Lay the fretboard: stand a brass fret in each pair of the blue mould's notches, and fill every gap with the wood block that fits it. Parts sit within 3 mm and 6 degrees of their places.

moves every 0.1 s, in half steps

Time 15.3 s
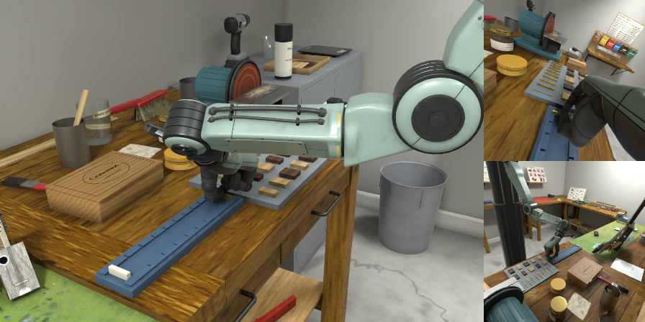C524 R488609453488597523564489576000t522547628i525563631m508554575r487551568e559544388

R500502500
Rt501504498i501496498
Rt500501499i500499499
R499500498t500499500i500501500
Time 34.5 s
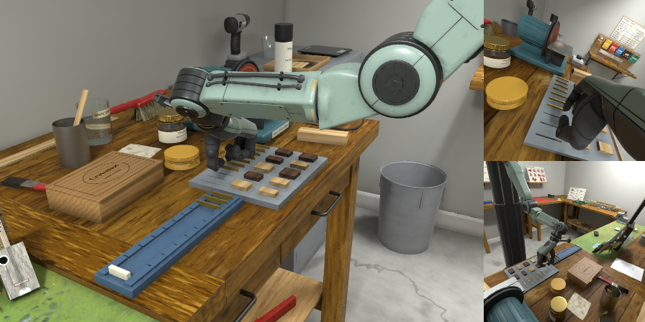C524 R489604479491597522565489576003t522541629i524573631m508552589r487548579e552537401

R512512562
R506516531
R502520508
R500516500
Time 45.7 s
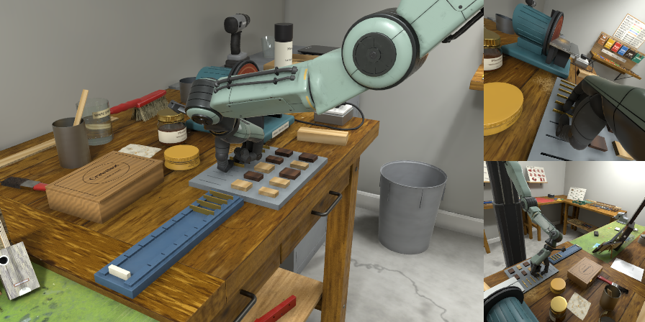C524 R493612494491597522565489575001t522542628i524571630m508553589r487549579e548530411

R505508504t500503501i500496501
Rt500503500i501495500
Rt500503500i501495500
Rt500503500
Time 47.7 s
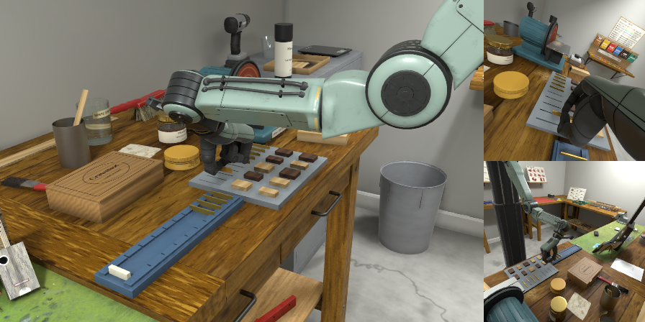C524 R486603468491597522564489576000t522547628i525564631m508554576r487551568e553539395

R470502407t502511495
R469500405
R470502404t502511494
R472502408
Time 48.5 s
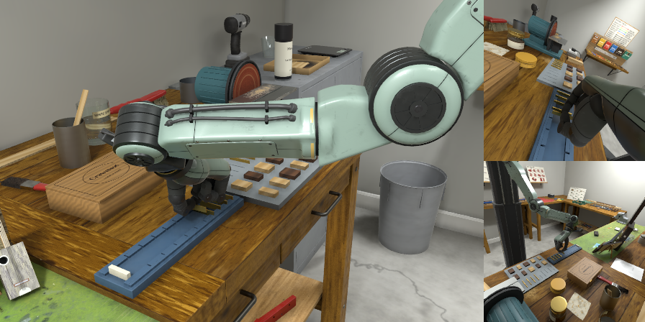C524 R476604434491597522564488576000t522548629i525564631m508554576r487551567e548538382

R501516497t502507496
R500508500t501504498i501495497
hold
hold
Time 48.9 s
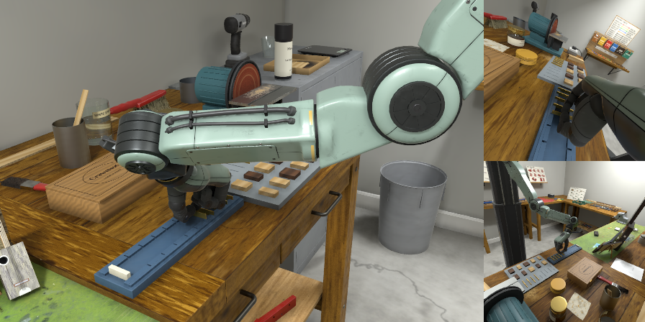C524 R476607433491597522564489576000t523548629i526564631m508554576r487551567e548538382

R500500500
hold
hold
R498504501501500502500
R496508500502502503500
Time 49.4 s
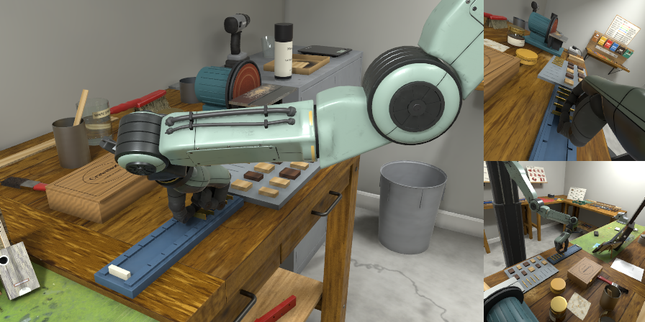C524 R475608433490597522564489576000t523548629i526564631m508554576r487551567e547538382

R496506500502502503500
R498504501
hold
R504504502t501505498
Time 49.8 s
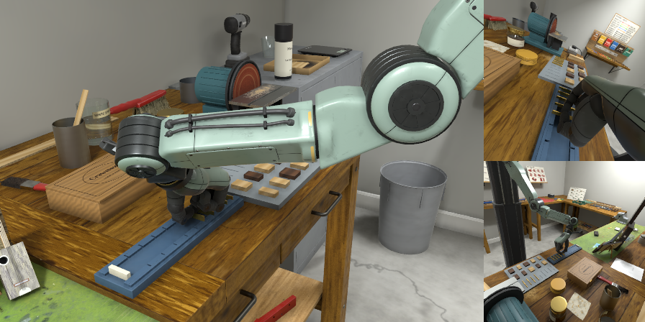C524 R475609433489597523565490575000t523548629i526563631m508554576r487551567e547538382

R505504504t501506497i501493496
R505504504t501507496i501492495
R505504501t501508496i501491495
R506500499t501505498i501495497
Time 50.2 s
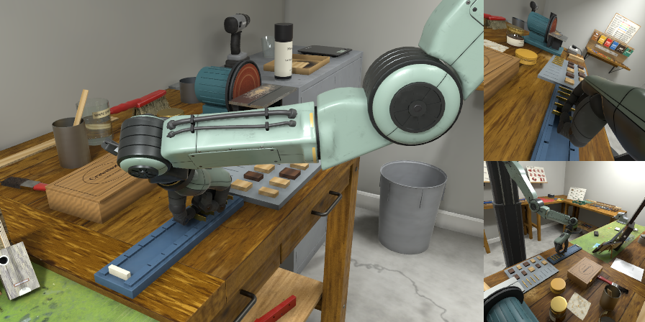C524 R476609434489597523565490575000t522547629i525563631m508554576r487551567e548538382

R505500497t501507497i501494496
R502500496t501506497i501495497
R500500496t501507496i501494496
R500502496t501508496i501493496
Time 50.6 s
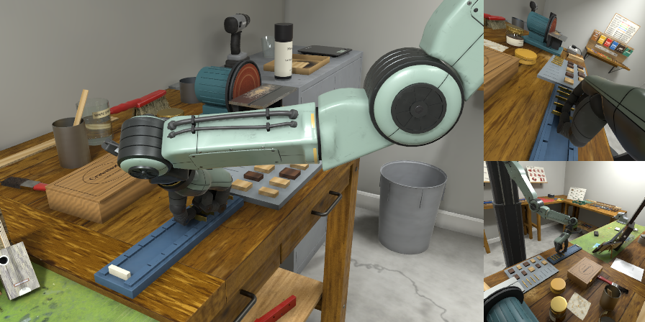C524 R476609433489597523565490575000t523547629i525563631m508554576r487551567e548538381

R499502498t502509496i502492495
R500502500t502510495i502491494
R498502501t502511494i502490493
Rt501507496i501492495
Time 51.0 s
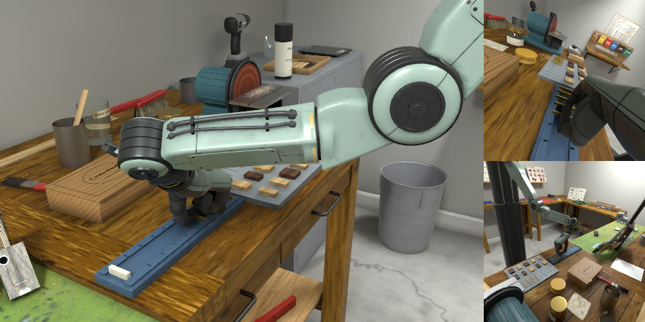C524 R476609433489597523565490575000t522548629i525564631m508554576r487551567e548538382

Rt501504498i501495497
hold
hold
R500502500
Rt501503498i501496498
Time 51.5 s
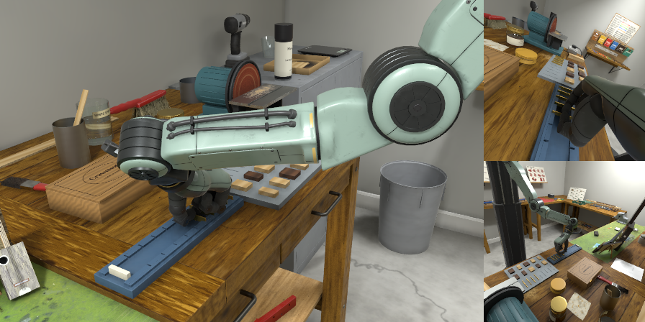C524 R475609433489597523565490575000t522548629i525564631m508554576r487551567e548538382

Rt500501499i500499499
R499502498t500499500i500501500
R498502497
R498500497t500498500i500501500
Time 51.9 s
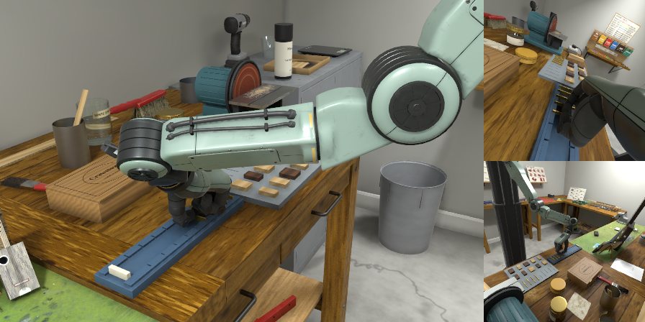C524 R475610433489597523565490575000t522547629i525565631m508554576r487551567e547538381

R498498497i500501500
R496494498t500496500i499503500
R497486499t500494500i499508499m500499504r500499503
R500478500t500496500m500498508r500497507
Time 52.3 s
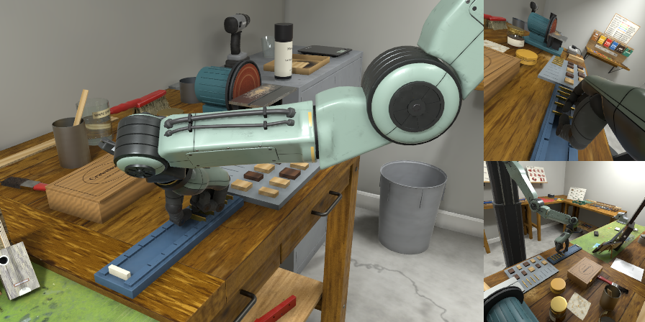C524 R475608433489597523565490575000t522543629i524569631m508553577r487551568e547538381

R502468503i500503500m500498509r500497508
R505460513499500498500m499500507r500499507
R513466543498500497500i500499500m499501505r500500505
R525478576497500495500m500501504
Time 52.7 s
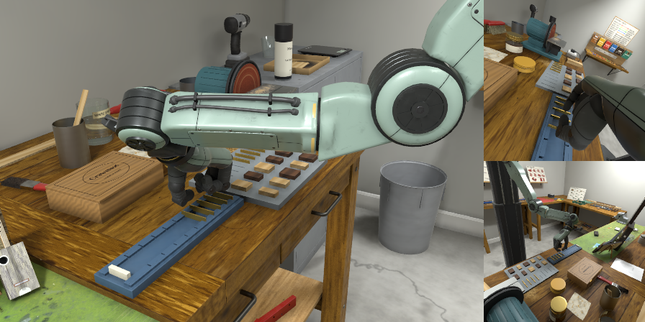C524 R477600439491597522565489575003t522541629i524572631m508552588r487548578e549539383

R529490592497500495500r500500502
R530496596497500495500
R530498596499500494500
R531498595498500492500
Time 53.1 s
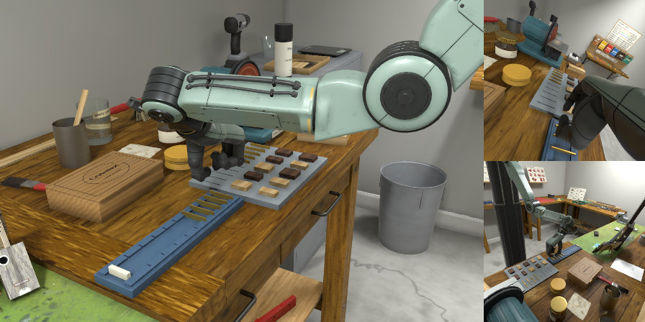C524 R483599458495598519564489576003t522541629i524572631m508552589r487548579e550538392

R530498593498500492500
R530496596497500495500
R531496595498500497500
R530496593500500496500
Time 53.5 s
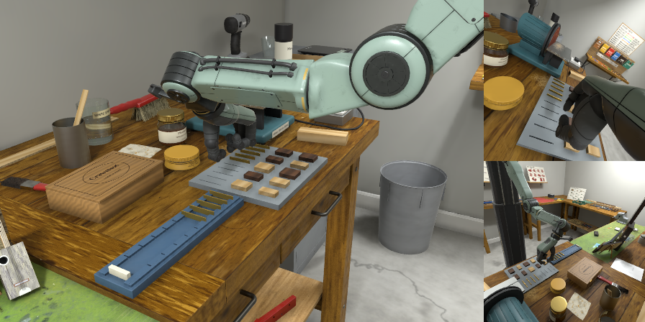C524 R491599481500599516564488576003t522541629i524572631m508552589r487548579e549534403

R527498584500500496500
R523496572
R517498555
R512500537
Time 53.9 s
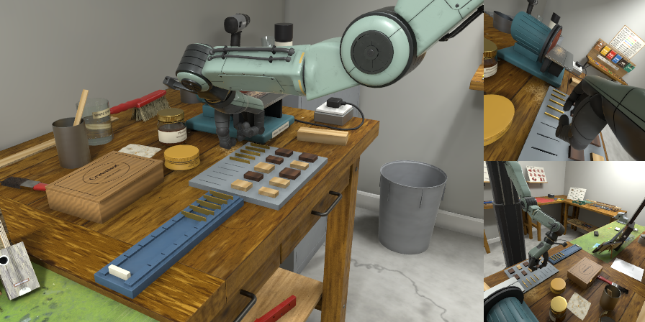C524 R496598496501599515563487576003t522541629i524572631m508553589r487548579e548529412

R508498526
R505498518
hold
R501500502
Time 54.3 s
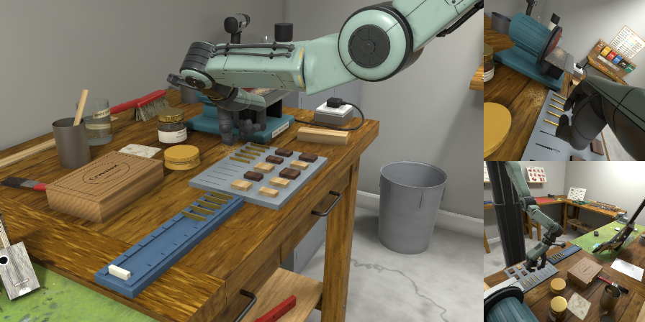C524 R497598499501599516563487576003t522541629i524572631m508553589r487548579e548528414

hold
hold
R500506500
R500518500e498516501
R500534500e500534500
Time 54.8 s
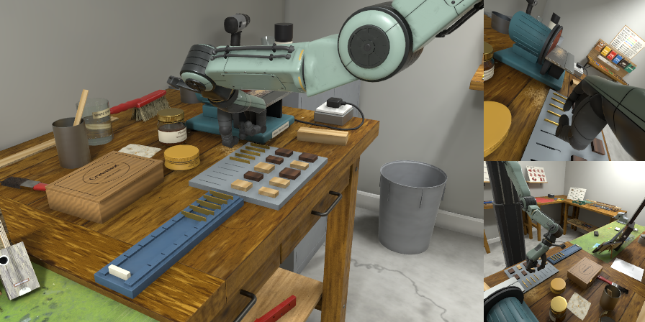C524 R497600499501599516563487576003t522541629i524572631m508553589r487548579e548529415

R500542500e500542500
R500538500e500540500
R500524500e500532500
hold
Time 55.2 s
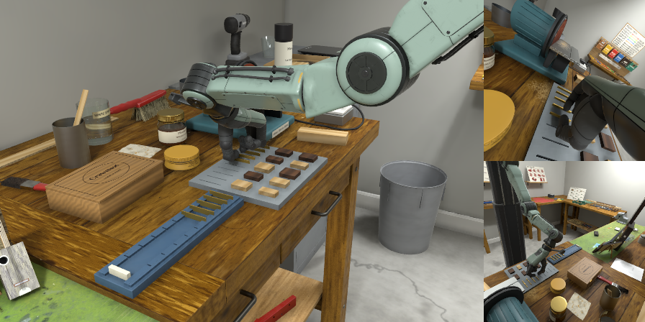C524 R497608499501599516564487576003t522541629i524572631m508553589r487548579e548537414

hold
hold
R500502500
hold
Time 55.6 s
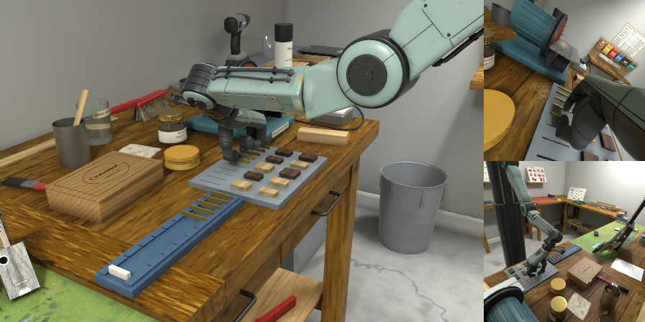C524 R497608499501599516563487576003t522541629i524572631m508553589r487548579e548538414

R500504500
R501514497499500498500
R501522497
R500520500
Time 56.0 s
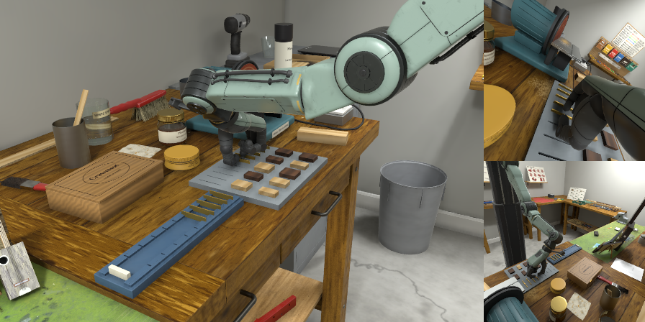C524 R497611499502599515563487576003t522541629i524572631m508553589r487548579e547536415

R500514500
R502510499
R502510499t500501501i500498500
R503510501t500503501i501496501
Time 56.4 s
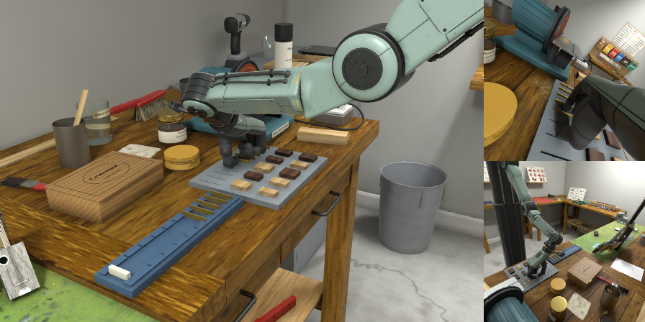C524 R497612499502599516563487576001t522542628i524571630m508552589r487548579e546536415

R504510502t500503501i501496501
R505510504t500503501i500495500
R505510504t500502501i500495500
Rt500503501i500496500
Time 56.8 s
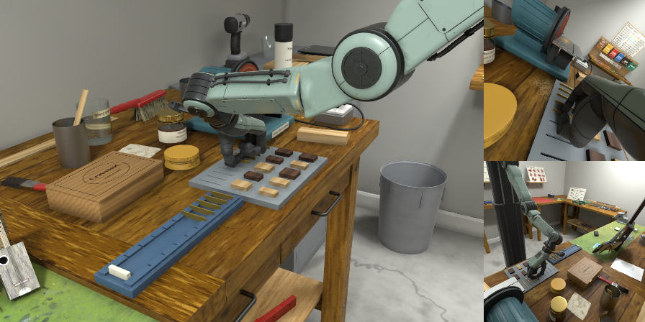C524 R497612500502599516563487576000t522546628i525565630m508553589r487548579e546535416

hold
R502510499t500499500i500499500
Rt501503497i501495497m500500498r500500498
Rt501507496i502492495m500499496r500500496
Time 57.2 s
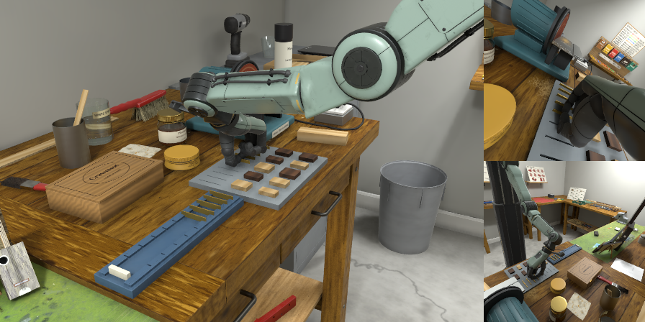C524 R497612500502599516564486576000t522547628i525564630m508553589r487548579e546535416

R502506499t501509495i502491495
R502500499i502491495m500500496r500500496
R500492500t501509495m500500496r500500497
R500484500i501491495m500500496r500500497
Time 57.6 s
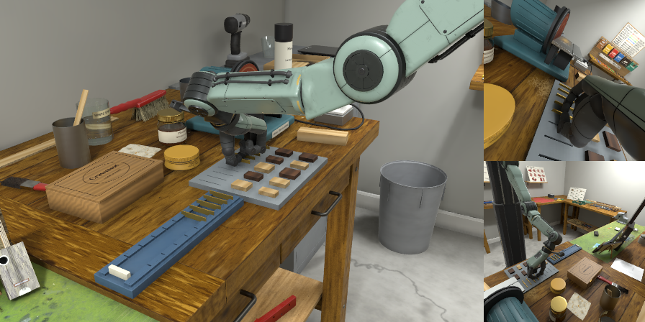C524 R497611500502599516563487576000t522547628i527563630m508552583r487548574e547536415

R501476497t501510495i500491495m500500496r500501497
R499466489
R492464474t502510495m500500496r500501497
R480478445
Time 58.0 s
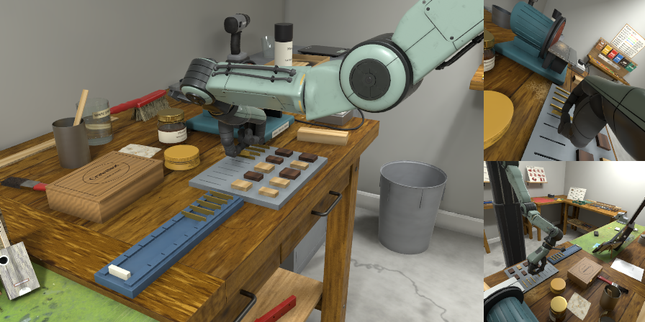C524 R497605498501599516563487576000t521547628i525563631m508552580r487549571e549539413

R469490418i502490494m500501497r500501498
R467498406
R465500403m500502499r500502498
R468502403
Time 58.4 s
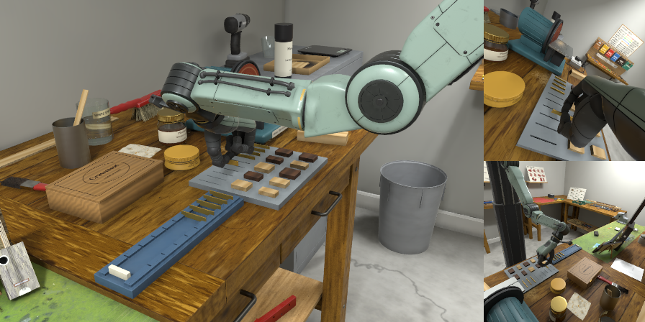C524 R490603477502599516563487576000t522547628i526563631m508553576r487551568e549544402

R466500404
R466502404
R465502403
R465500403
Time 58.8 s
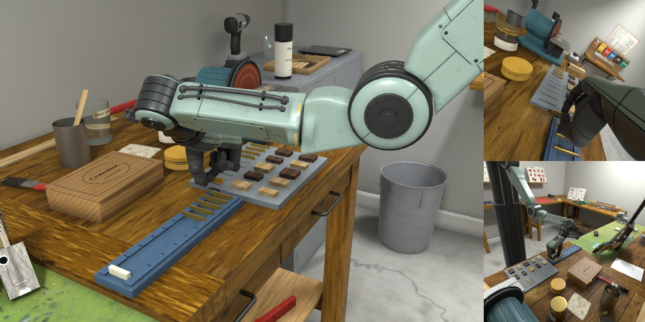C524 R482603456501599516563487576000t522547628i526563631m508554576r487552567e546545393

R466500404
R467500406
R467502410498498501500
R472504424
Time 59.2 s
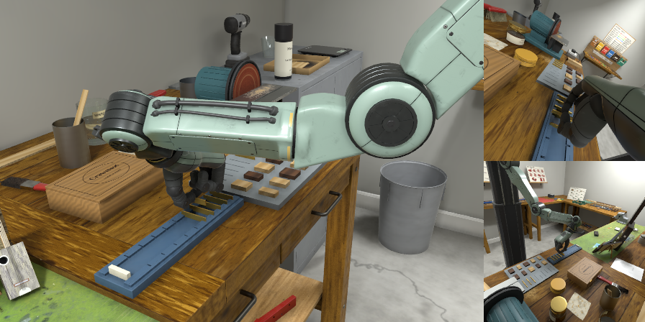C524 R475603435501599516563487577000t522547628i526563631m508554576r487552567e542544384

R480510445
R489516469
R497518490
R500514500
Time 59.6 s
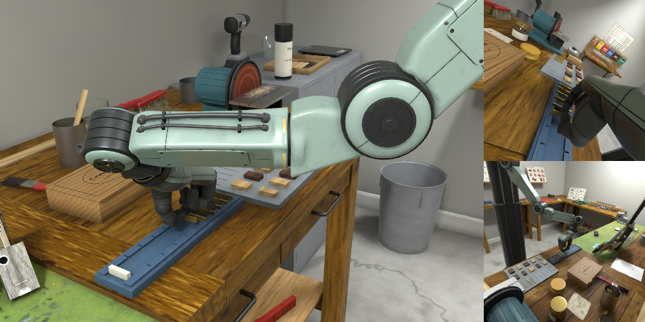C524 R472606427501599516563487577000t522547628i526563631m508554576r487552567e540542381

R500508500
hold
Rt504510495
hold
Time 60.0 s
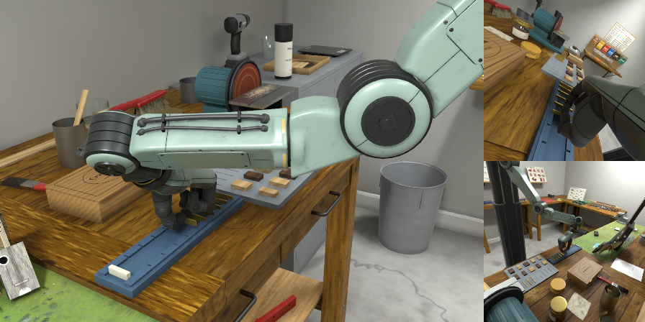C524 R472608427501599515563487577000t522547628i526563631m508554576r487552567e540542381

hold
hold
R500504500502502503500
R500506500504502507500
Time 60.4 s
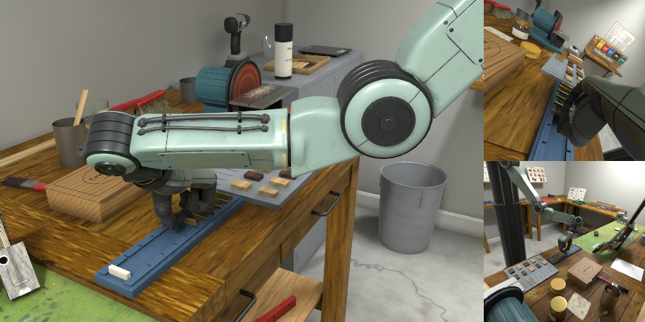C524 R472608427500599516563488576000t523548628i526563631m508554576r487552567e540542381

R500506500
hold
R501502502
R502502503
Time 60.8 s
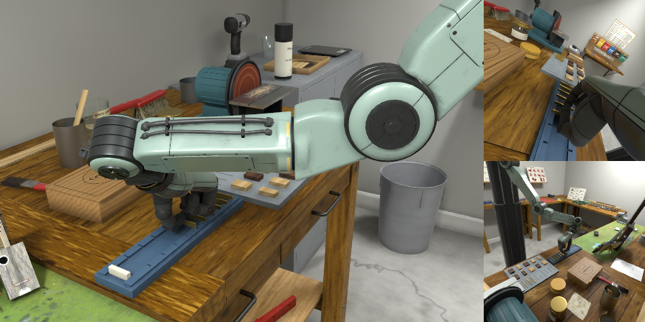C524 R472608427498598517564488576000t523547628i526563631m508554576r487552567e541543381

R503502505
hold
R504502500
R506502499
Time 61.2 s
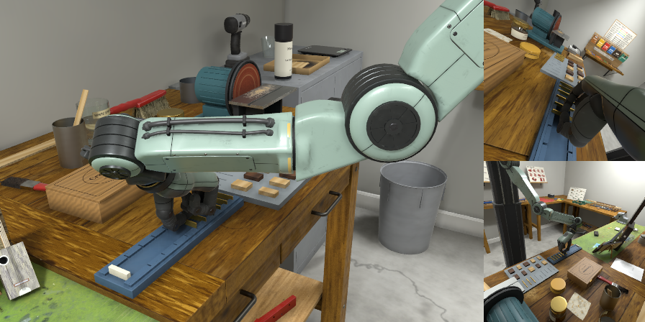C524 R472609428498599517564488576000t523547628i526563631m508554576r487552567e541543381

R503502498
R501500497
R498500497
hold
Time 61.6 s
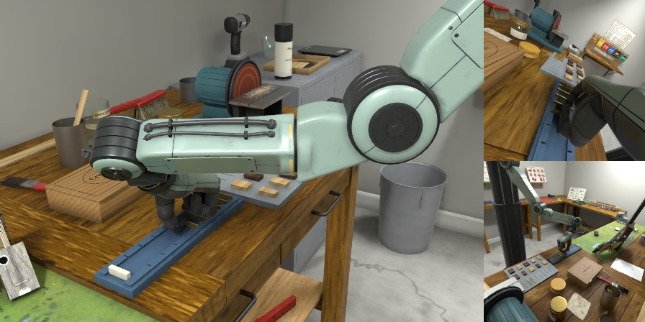C524 R473609427498598517564488576000t523547628i526563631m508554576r487552567e542543381

R499502498
R498502501
hold
R499500503
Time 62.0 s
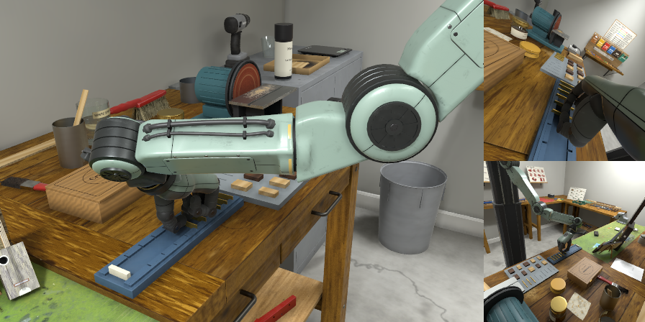C524 R472609427498599517564488576000t523547628i526563631m508554576r487552567e541543381

hold
hold
R498502501
Rt502508496i501492495
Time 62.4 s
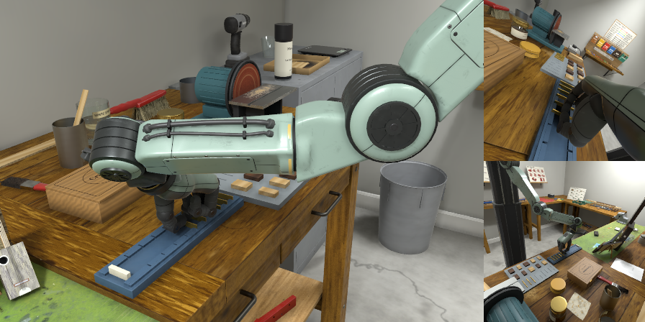C524 R472609427498599517564488576000t523547628i526563631m508554576r487552567e541543381

R500502500t501503499i500497499
R499502498t500499500i500501500
hold
Rt500498500i500501500
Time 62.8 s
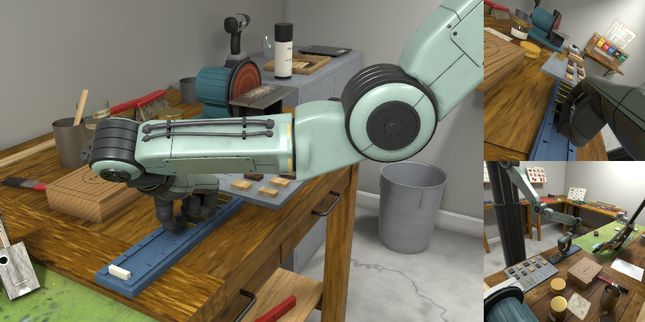C524 R472610427498599517564488576000t523547628i526564631m508554576r487552567e541543381

Rt500498500i500502500
Rt500496500i500504500
Rt500494500i499508500m500499504r500498504
Rt499496500i498506500m500498508r500497507
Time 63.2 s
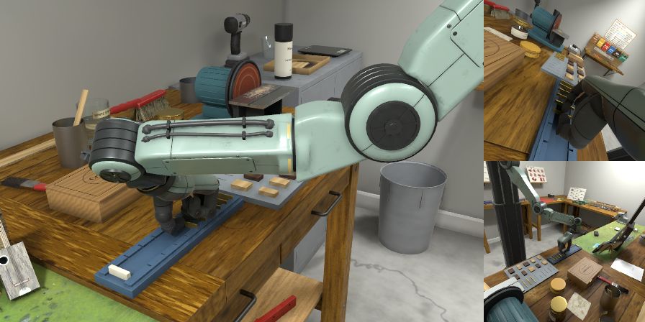C524 R472610427498599517564488576000t523544628i526567631m508554576r487552567e541543381

Rt499499500m500498509r500497508
Rm500500507r500499507
R499500498m500500505r500500505
R498498497m500500504r500500503
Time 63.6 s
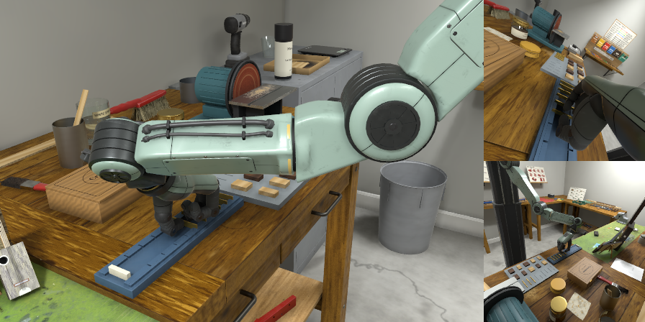C524 R472610427498599517564488576002t522541628i524572631m508552587r487549578e541543381

R498496497r500500502
R499494498
R500488500
R501482502
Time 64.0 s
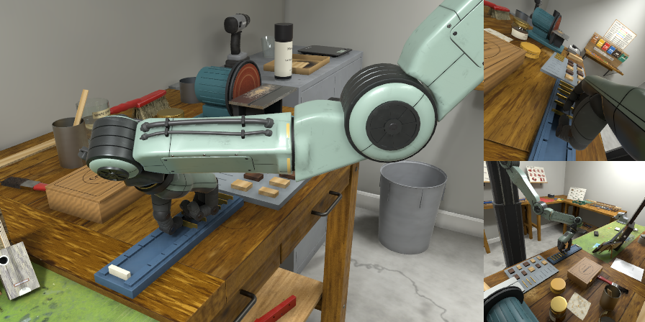C524 R472608427498599517564488576002t522541628i524572631m508552589r487549580e541543380

R506478515
R512478532
R520486560
R532494583
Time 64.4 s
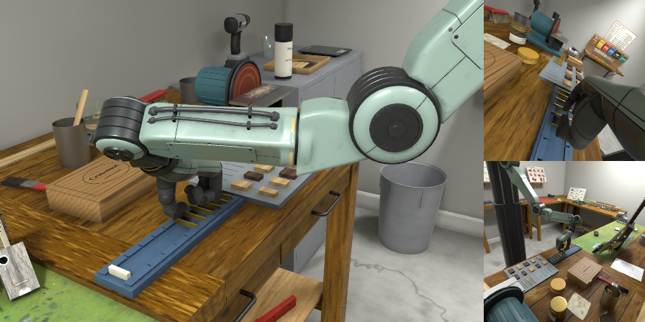C524 R474604434498599517564488576002t522541628i524572631m508552589r487549580e544544383

R538500598499500498500
R537500601
R537500601
R539500600501500497500
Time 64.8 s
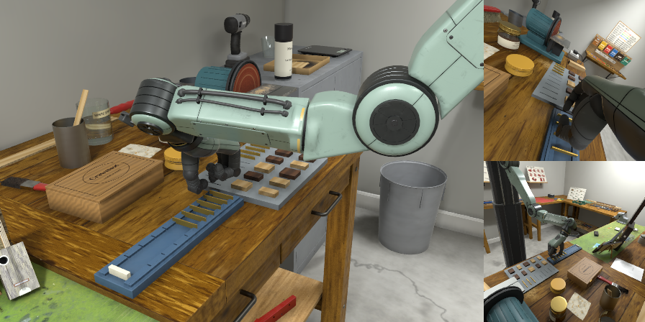C524 R482604453499599516564488576002t522541628i524572631m508552589r487549580e548546393

R540500602
R538500603
R538500603502500499500
R538498603
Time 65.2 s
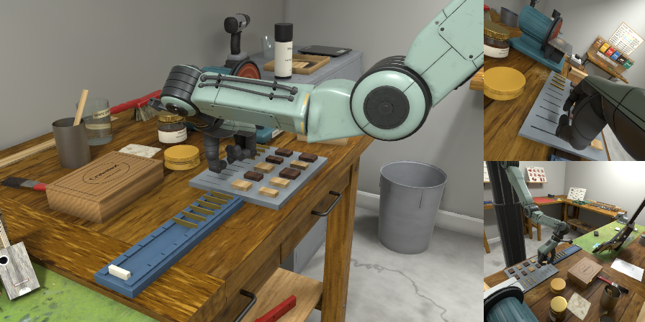C524 R491604479501599515563488576002t522541628i524572631m508552589r487549580e550544403

R537498601500500500500
R536500599
R531504582502500499500
R522510559
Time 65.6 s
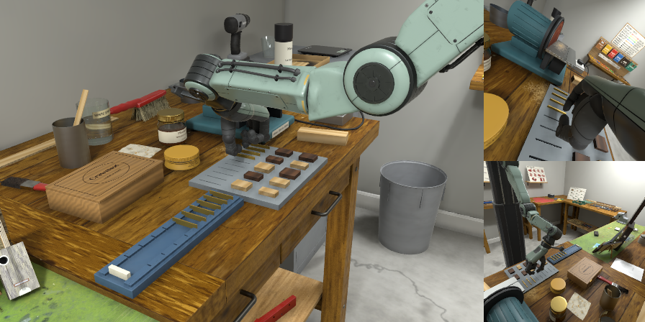C524 R499604500501599515563488576002t522541628i524572631m508552589r487549580e550539414

R511518531
R501520511
R499516498
R499508498
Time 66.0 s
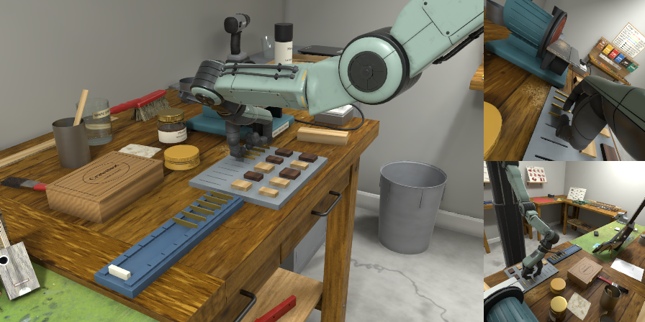C524 R501608504502599515563487576002t522541628i524572631m508552589r487549580e550537417

hold
hold
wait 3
R499500498
hold
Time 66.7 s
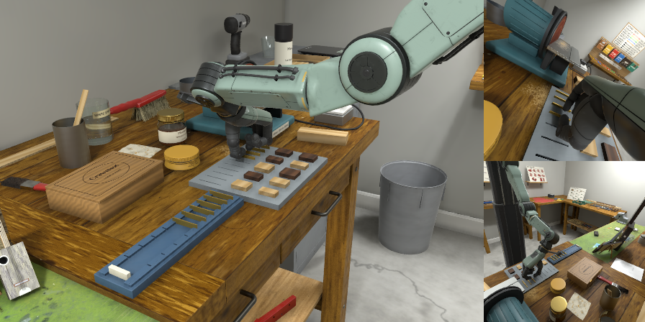C524 R501609504501599516563487576002t522541628i524572631m508552589r487549580e550537417

hold
hold
R498508501
R496516500
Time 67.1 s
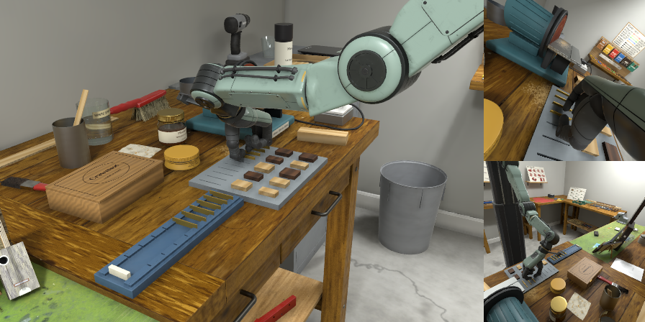C524 R501610504501599515564487576002t522541628i524572631m508552589r487549580e549537417

R496518500
R498516501
R500510500
R502508499t500501501i500498500
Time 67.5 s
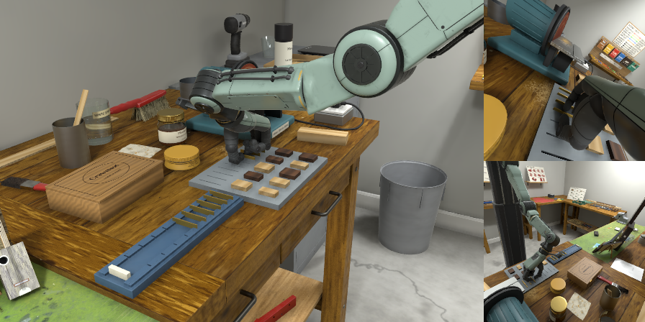C524 R500612504501599516563487576001t522542628i524572631m508552589r487549580e547535418

R501508502t500504501i500495500
R502508503
R505508504t500503501i500495500
R505508504t500503501i500495500
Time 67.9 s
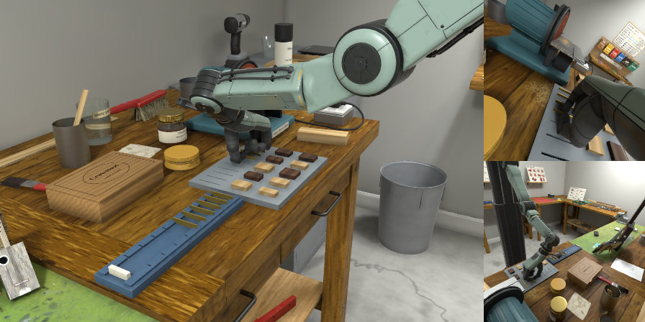C524 R500612505501599516563487576000t522546628i525566630m508552589r487549580e547534419

hold
Rt500499500i500499500
Rt501502498i501497498m500500499r500500499
Rt501506496i501493496m500500496r500500496
